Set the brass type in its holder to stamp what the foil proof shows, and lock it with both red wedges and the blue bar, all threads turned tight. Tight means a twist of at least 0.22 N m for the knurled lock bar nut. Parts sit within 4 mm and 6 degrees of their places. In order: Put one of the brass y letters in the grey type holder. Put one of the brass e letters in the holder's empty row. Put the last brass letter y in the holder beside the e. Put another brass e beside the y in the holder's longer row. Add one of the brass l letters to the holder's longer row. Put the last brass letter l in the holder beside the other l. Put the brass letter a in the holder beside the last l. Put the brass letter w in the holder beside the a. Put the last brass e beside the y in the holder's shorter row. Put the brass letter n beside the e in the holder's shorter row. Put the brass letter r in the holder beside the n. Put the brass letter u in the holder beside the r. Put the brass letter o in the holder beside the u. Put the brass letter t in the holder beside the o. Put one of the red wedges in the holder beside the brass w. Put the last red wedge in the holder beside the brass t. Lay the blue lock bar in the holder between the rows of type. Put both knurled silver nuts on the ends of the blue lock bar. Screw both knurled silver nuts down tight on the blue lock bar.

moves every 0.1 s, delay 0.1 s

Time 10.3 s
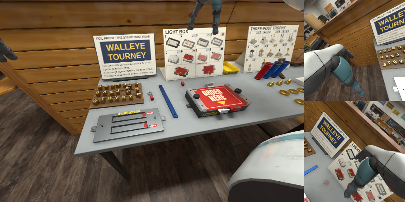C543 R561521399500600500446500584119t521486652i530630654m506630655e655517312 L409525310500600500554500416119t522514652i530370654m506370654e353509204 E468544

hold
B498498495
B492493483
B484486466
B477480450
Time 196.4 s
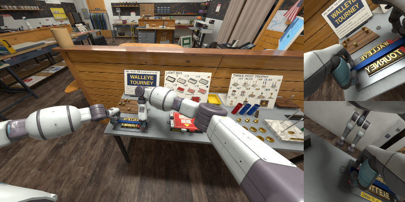C542 R487664367500600500490500401005t524539634i527573636m509555579e568591326 L433663375499600500490499401005t524461634i527427636m509444579e345574279 E507542

R500506500 L500506500e500499501
R500506500 L500506500
R500505500 L500505500
R500506500 L500507499
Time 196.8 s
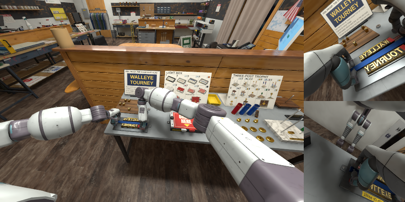C542 R487667368500600500490500401005t524539634i527573636m509555579e567592326 L433666375499600500490500401005t524461634i527427636m509444579e345575280 E507542

R500506500 L500507500
R500506500 L500506500
R500506500 L500505500
R500500500 L500500500
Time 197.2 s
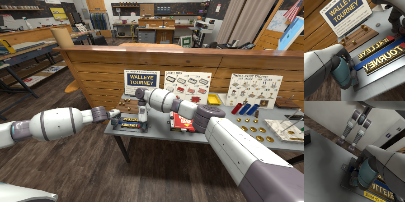C542 R487669368500600500490500401005t524539634i527573636m509555579e567593325 L433668375499600500490500401005t524461634i527426636m509444579e346576280 E507542

hold
hold
hold
hold
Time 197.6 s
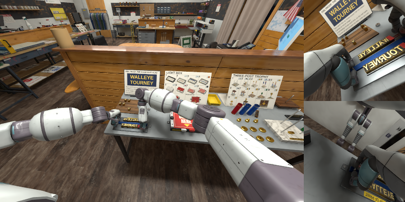C542 R487669368500600500490500401005t524538634i527573636m509555579e567593325 L433668375499600500490500401005t524461634i527426636m509444579e346576280 E507542

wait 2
R500501500t501509496i502491495 L500501500t502491496i502508496
Rt500503499i500497499 Lt501497499i501503499
Rt500499500i500501500 L500501500500500499500t500501500i500499500
hold
Rt500498500i500502500 Lt500502500
Li500498500
Rt500496500i499503500 Lt500504500i499496500
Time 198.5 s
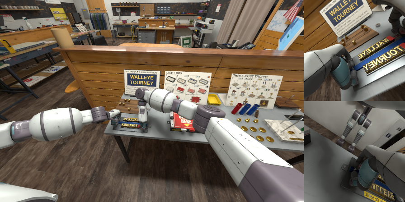C542 R487669368500600500490500401007t524537634i527574636m509555579e567593325 L433668375500600500490500401007t524462634i527425636m509444579e345576280 E507542

Rt500494500i499508500m500499504 Lt500506500i499491500m500501504
Ri499508499m500499508 Lm500502508
Rt500498500m500498509 Lt500502500i500496500m500502509
Rt500501500m500500508 Lt500499499m500501509
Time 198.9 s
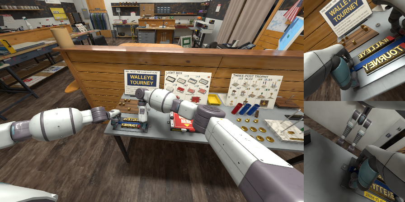C542 R487669368500600500490500401015t524532634i526581636m509554583e567593325 L433668375500600500490500401016t524467634i526418636m509445583e346576280 E507542

Rt500502500m500500506
Lm499499504
hold
hold
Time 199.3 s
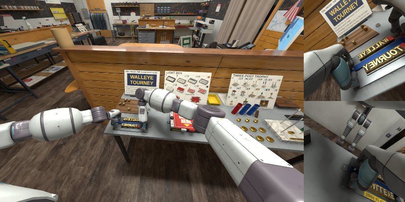C542 R487669368500600500490500401015t524533634i526583635m509554592e567593325 L433668375500600500490500401015t524466633i526417636m509446591e345576280 E507542

R500495500t500496500i500504500 L500497500t500504500i499497499m500500501
R500489500 L500492500501500500500i499496499
R500481500t500497500 L502488502
R503476500499502501500 L506487503
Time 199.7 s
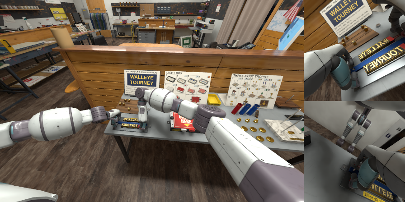C542 R487667368500600500490500401019t524531633i526586635m509554592e567593325 L433667375500600500490500401019t524469633i525415635m508445593e345575279 E507542

R516472506499509501500 L512485507
R533472513499518500500e539490497 L517484511
R550477520499527500500e553492491 L527485517
R561484523499534501500e561497484 L536487523501501500500
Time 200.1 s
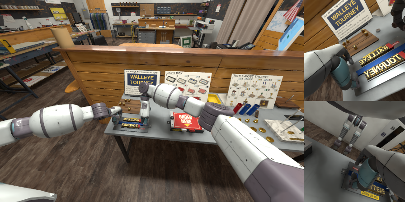C542 R493656370500600499478499402020t524530634i526587635m509554592e577589325 L438661378500600501490501401020t524470633i525413635m508446593e347575283 E507542

R566491525499537501500e564501478 L542491526
R567494526499538501500e562501475 L543492527
R567495526500538501500e558500472 L543496527
R567496526500538501500e555500469 L543496528
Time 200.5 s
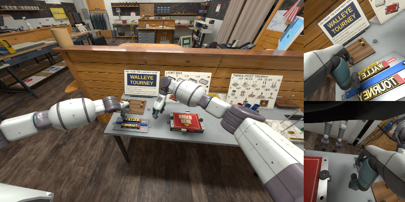C542 R518651380499600498434499425020t524530634i526587635m509554592e601588318 L453656388501600501489501401020t524470633i525413635m508446593e356582295 E507542

R567497526500538501500e551499468 L544498528
R567500525500538501500e547500468 L545502527501501500500
R568500526501538501500e543498467 L544504527502501500500
R567500526501538501500e539497467 L542505527
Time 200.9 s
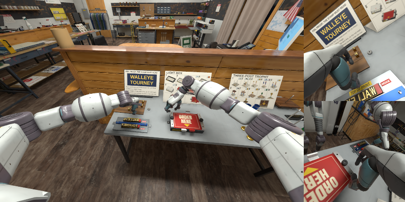C542 R545650390498600498405498470020t524530634i526587635m509554592e621588306 L471656399501600501488501401020t524470633i525413635m508445593e371588309 E507542

R567503525501538501500e535497468 L538508524
R565507524501537500500e530498471 L533512520
R557513521502532500500e523501476 L526511517502500500500
R543520517502525500500 L520510513
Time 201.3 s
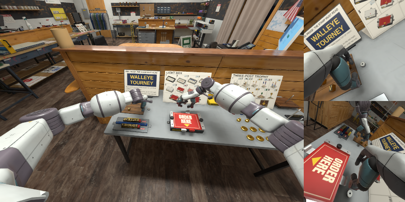C542 R572651401497600499403497523020t524530634i526587635m509554592e635587294 L487659409501600502488502401021t524470633i525413635m508445593e386593319 E507542

R524527510501515500500 L513511508
R508527504 L508510506
R500524500 L503508503
R499519500502500500500 L501507501501500500500
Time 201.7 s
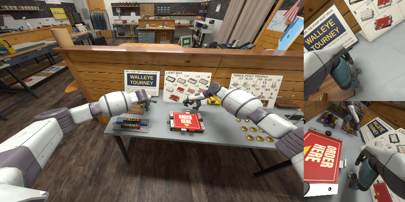C542 R584660406496600500411497546020t524530634i526587635m509554592e637590290 L493663414500600503488503401021t524470633i525413635m508445593e394596322 E507542

R500512500 L500503500
R500507499
R499503500 L500501499501500500500
L500501500
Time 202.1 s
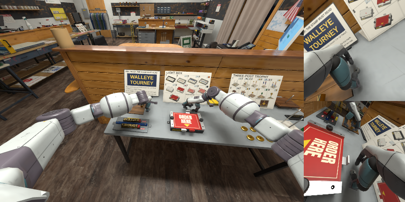C542 R584666406496600502411496546020t524530634i526587635m509554592e636593289 L493665414500600504488504401021t524470633i525413635m508445593e394597322 E507542

hold
hold
R501500500 L500500500
hold
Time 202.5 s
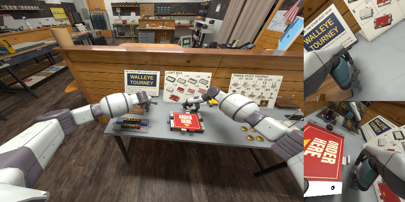C542 R584666406496600502411496546020t524530634i526587635m509554592e636593289 L494665414500600505488505401021t524470633i525413635m508445593e394597321 E507542

hold
hold
R500501501 L500501500
R500503502 L500503501
R500505503 L500504501
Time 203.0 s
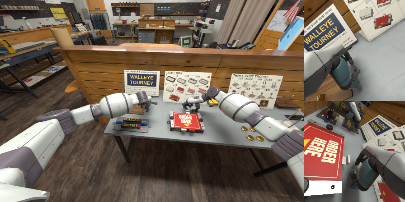C542 R584666406496600502411496546020t524530634i526587635m509554592e636593289 L494665414500600505488505401021t524470633i525413635m508445593e394597321 E507542

R500506503 L500505501
R501505503 L500504500e499498500
R501505503 L500504500
R500505502 L499504500
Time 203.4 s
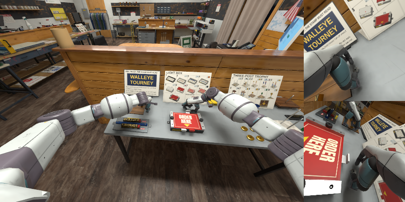C542 R584668407496600502411496546020t524530634i526587635m509554592e635594290 L494667414500600504488504401021t524470633i525413635m508445593e395598321 E507542

R500506501 L500506499
R500507500 L500506500
R500506500 L500505501
R500506500 L499505500
